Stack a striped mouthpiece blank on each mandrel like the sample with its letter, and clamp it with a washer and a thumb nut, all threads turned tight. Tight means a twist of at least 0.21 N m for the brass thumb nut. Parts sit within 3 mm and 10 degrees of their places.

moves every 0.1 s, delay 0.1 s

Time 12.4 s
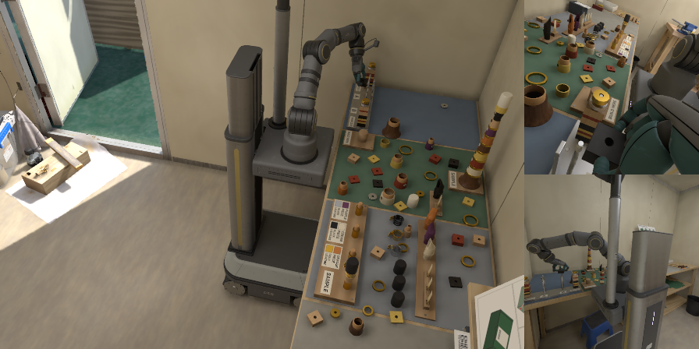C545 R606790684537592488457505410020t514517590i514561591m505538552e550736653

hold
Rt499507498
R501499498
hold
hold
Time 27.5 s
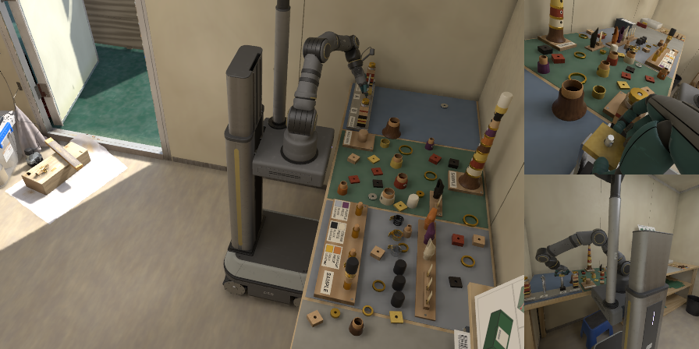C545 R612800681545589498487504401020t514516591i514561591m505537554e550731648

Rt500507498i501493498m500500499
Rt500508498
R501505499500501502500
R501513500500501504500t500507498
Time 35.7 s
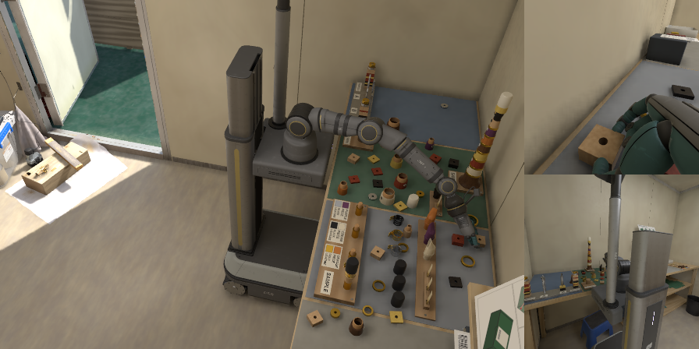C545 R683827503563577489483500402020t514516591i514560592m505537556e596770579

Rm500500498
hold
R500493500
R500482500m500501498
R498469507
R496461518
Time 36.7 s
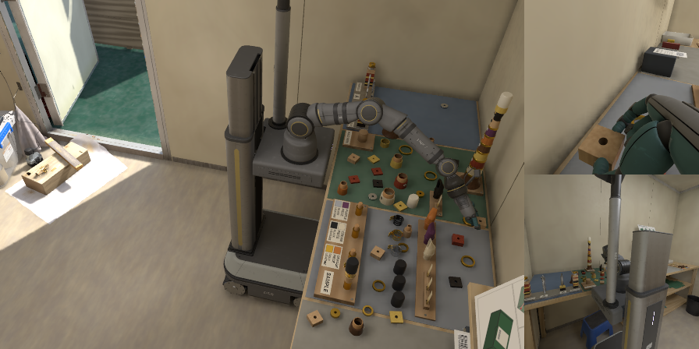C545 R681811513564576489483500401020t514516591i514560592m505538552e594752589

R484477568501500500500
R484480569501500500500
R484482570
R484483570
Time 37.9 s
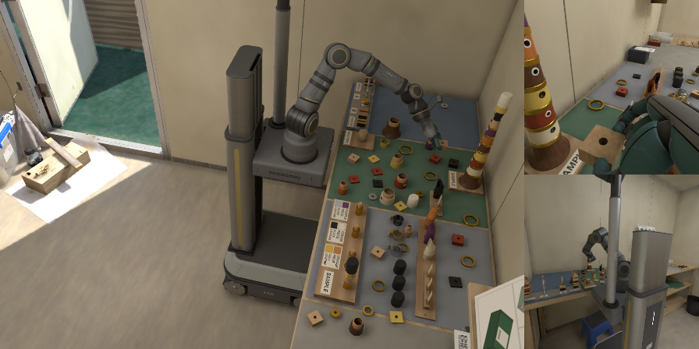C545 R664792590564576490482503402020t514516591i514560592m505538552e565726632

R484492572501500500500
R485493572
R485494572
R484495571
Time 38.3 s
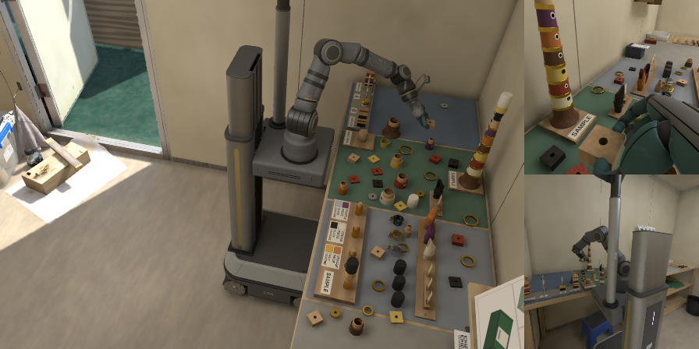C545 R658789616564576491482503402020t514516591i514560592m505538552e558726637

R484497570501500500500
R484499568
R487503560
R489507547501500500500
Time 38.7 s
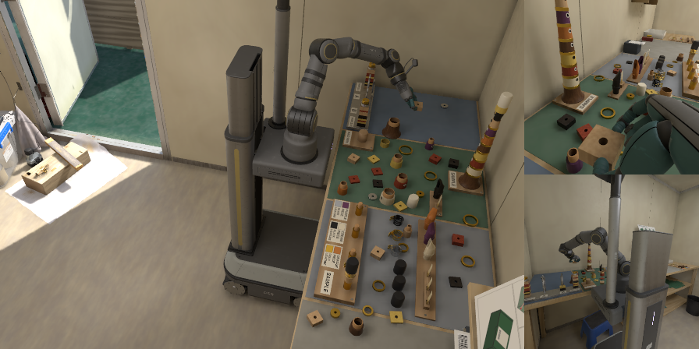C545 R652787643565576491482504402020t514516591i514560592m505538552e556730644

R493508529
R497504513
hold
hold
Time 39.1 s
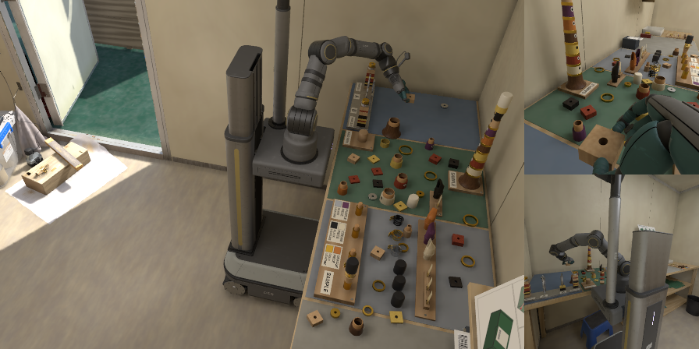C545 R649790656565576492482505402020t514516591i514560592m505538552e556734649

hold
R500500499
hold
R501500499
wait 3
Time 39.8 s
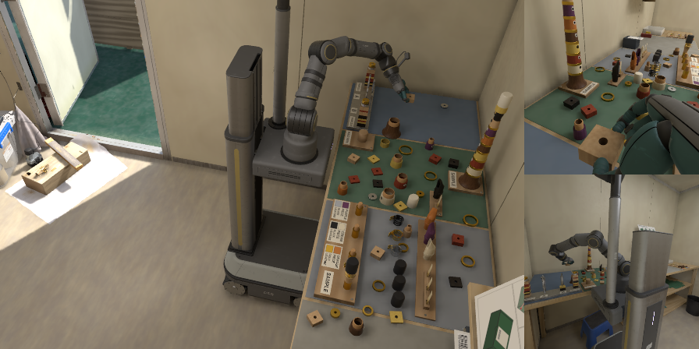C545 R649790656565576492482505402020t514516591i514560592m505538552e556734649

hold
B495505500
B485512500
B474521500
B465528500
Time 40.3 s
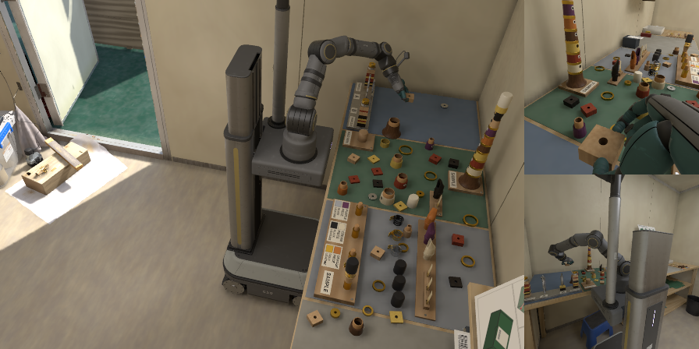C545 R648790658564576492482505402020t514516591i514560592m505538552e554734652

B459535500
B454539500
B451540500
B451540500
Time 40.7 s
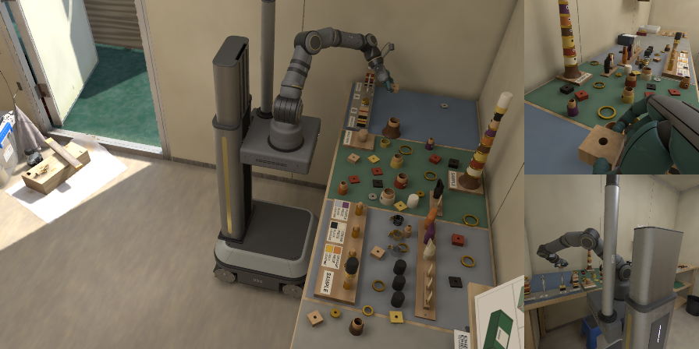C545 R635790677565576492482505402020t514516591i514560592m505538552e541734670

B454538500
B459534500
B466528500
B475520500
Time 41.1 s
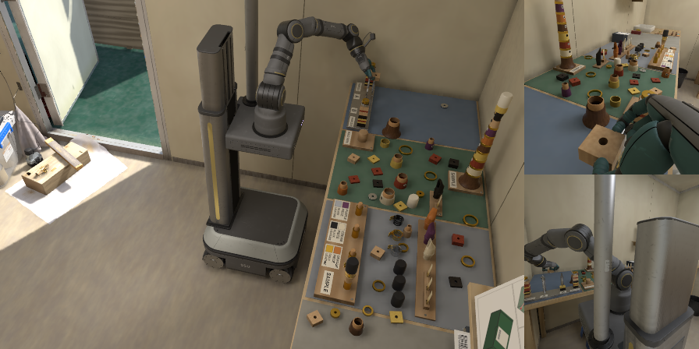C545 R619790698565576492482505402020t514516591i514560592m505538552e526734690

B486512500
hold
hold
hold
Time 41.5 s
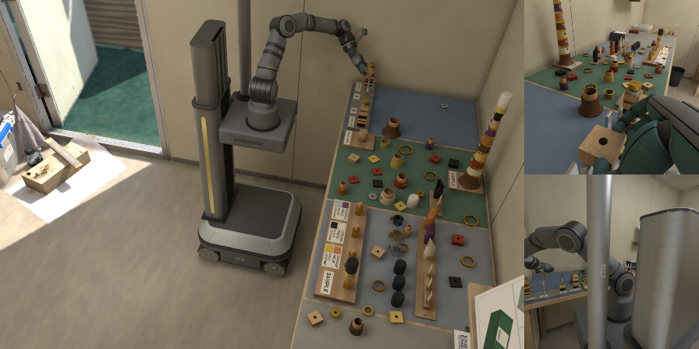C545 R614790705565576492482505402020t514516591i514560592m505538552e521734698

hold
hold
hold
hold
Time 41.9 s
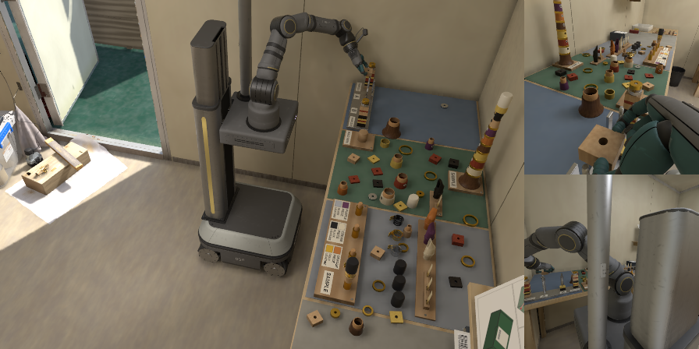C545 R614790705565576492482505402020t514516591i514560592m505538552e521734698

R504499502
R508500506499501500500
R511502507
R510505506t499507498i502491496
R507506504
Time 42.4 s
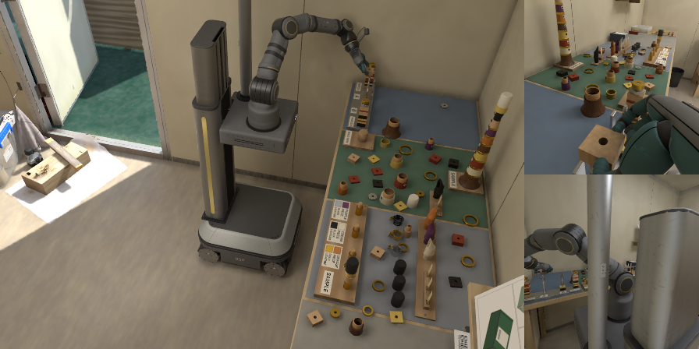C545 R617790706564576490481504402020t514516591i514560592m505538552e523737699

R503506502
R501508500
R500510499
R500514499
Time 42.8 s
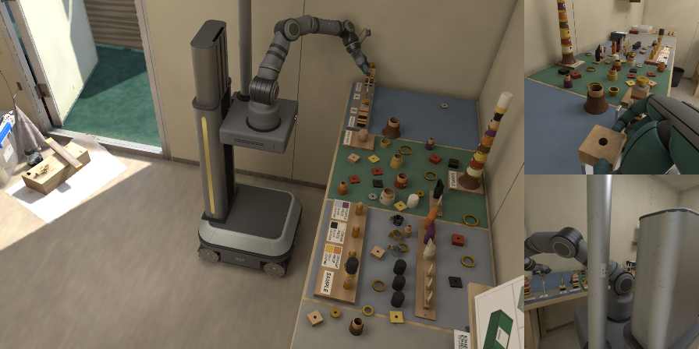C545 R618793708565576490481504402020t513516591i515560592m505538552e525740700

R499515499
R499511498
hold
hold
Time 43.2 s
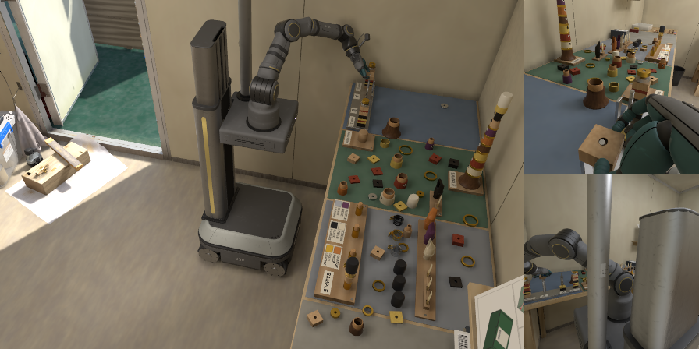C545 R618798708565576490481504402020t513516591i515560592m505538552e525741701

hold
R500506500500502500500
R501513500500504501500
R501523500
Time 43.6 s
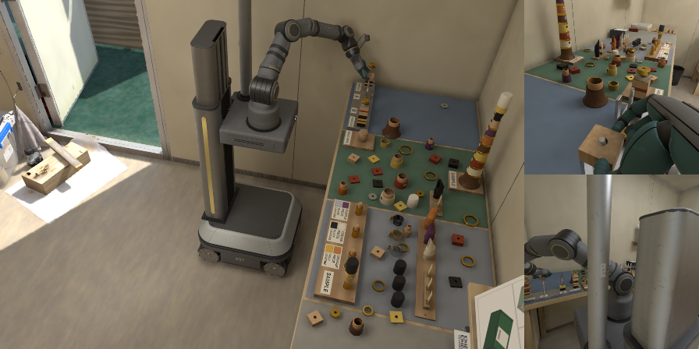C545 R618799708564576490480504402020t513516591i515560592m505538552e525741702

R501529499499502500500
R500533500
R500535500
R500538499
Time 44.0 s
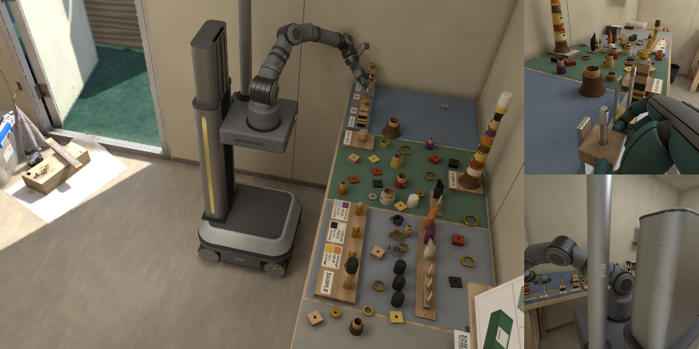C545 R618810708564576487477503403020t513516591i515560592m505538552e528747704

R500539499500500501500t501505499i501493498
R500532499t500502499i500498499
R500521499t500499500i500501500
R500510499500500500500i500501500
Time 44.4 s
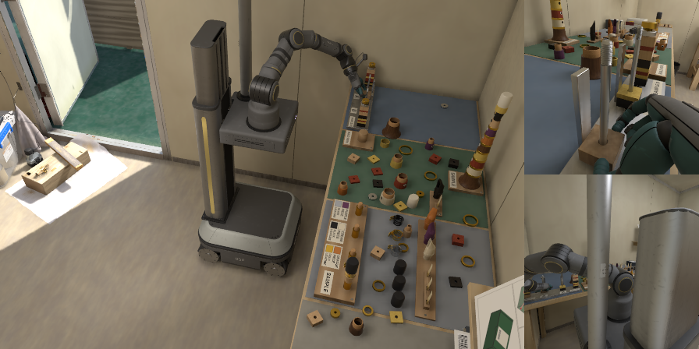C545 R618823708563576487477502403021t513516591i514561592m505538552e530754707

Rt499497500i500501500
R500500499t499497500i500502500
Rt499495500i499506500m500500502
Rt499496500m500499505
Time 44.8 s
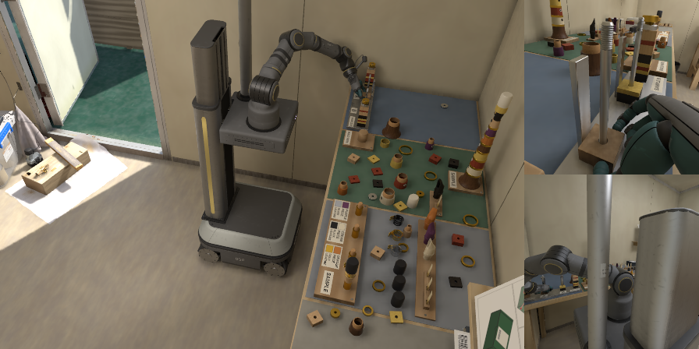C545 R618825708563576487477502403025t512513591i514563592m505538552e530755708

Rt500498500m500498506
Rt501500499m500499506
R500493499m500500505
R500481499
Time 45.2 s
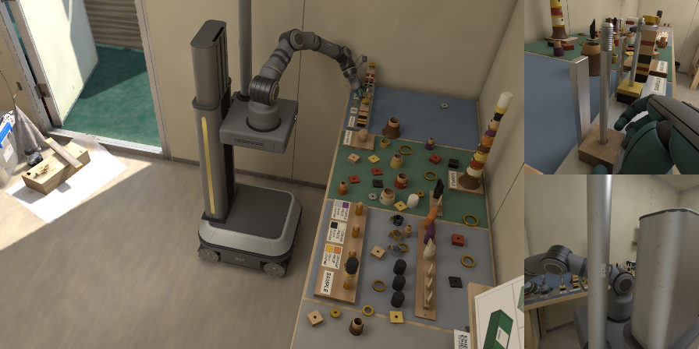C545 R618825708563576487477502403029t512511591i514568592m505536559e530755708

R500466499
R500456499m500500501
R500448498
R500443496500501500500i499500500
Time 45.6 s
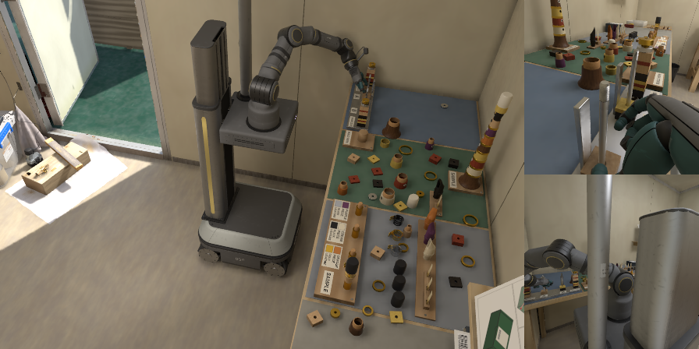C545 R618812708563576487477502403029t513511590i514568592m505536562e529750706

R500441487500503500500
R499445474500506501500
R499453457500510502500
R498465442500514503500
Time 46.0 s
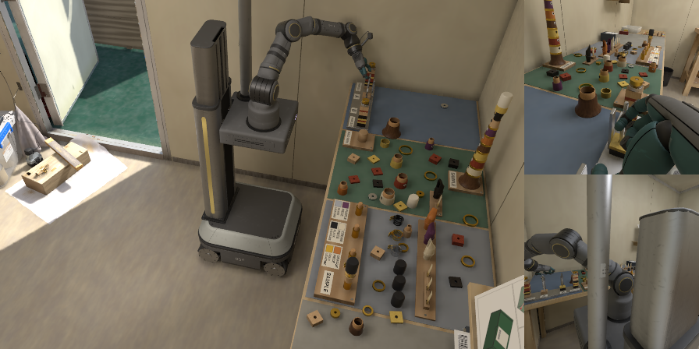C545 R618792702562577484473502404029t513511590i513568592m505536562e526741701

R498478446500514503500
R498489466
hold
R500499497
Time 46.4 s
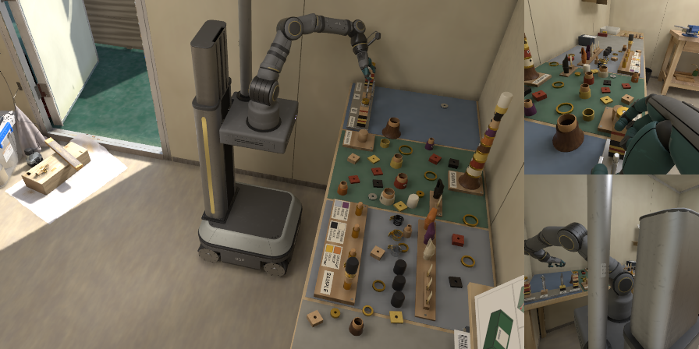C545 R617784686557579476460501409029t513511590i513568592m505536562e527734694

hold
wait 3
R501501497
R504503492500502500500
R509505484499504501500e512504496
